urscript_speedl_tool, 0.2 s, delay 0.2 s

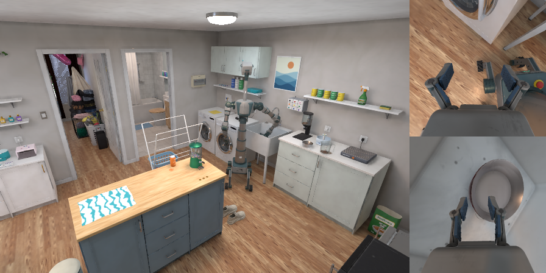R 977 1493 3313, -30 86 42, 28 -35 90, 44. L 391 1592 3315, 15 81 57, 96 1 -27, 96. Base. Camera 2173, 0 39 92, 100 0 0

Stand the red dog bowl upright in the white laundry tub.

speedl(in_tool([0.109, 0.068, -0.128, 0.00, 0.00, 0.00]), a=5) # right
rq_move(139) # right
speedl(in_tool([0.000, 0.000, 0.000, 0.00, 0.00, 0.00]), a=5) # left
rq_move(0) # left
set_base([0.000, 0.000, 0.00])
